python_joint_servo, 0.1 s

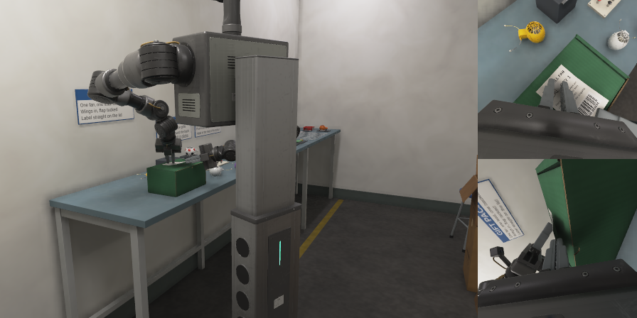R joints 31 40 -96 117 43 -26 -55, 462 -86 136, 78 57 -26, -25 -10 -96, 0. L joints 82 7 -112 98 -42 -38 -51, 542 -40 133, 47 -34 -81, -63 -78 -3, 13. Torso joints 864. Base. Camera -870 781 457, 74 -65 -20, -66 -75 0
right.servo_j([0.542, 0.704, -1.671, 2.038, 0.753, -0.461, -0.956])
right.gripper.move(0.000)
left.servo_j([1.427, 0.129, -1.960, 1.704, -0.728, -0.664, -0.892])
left.gripper.move(0.013)
torso.move(0.864)
base.move(0.000, 0.000, 0.000)

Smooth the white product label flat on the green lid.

right.servo_j([0.544, 0.705, -1.671, 2.036, 0.752, -0.459, -0.953])
right.gripper.move(0.002)
left.servo_j([1.414, 0.128, -1.968, 1.690, -0.707, -0.666, -0.912])
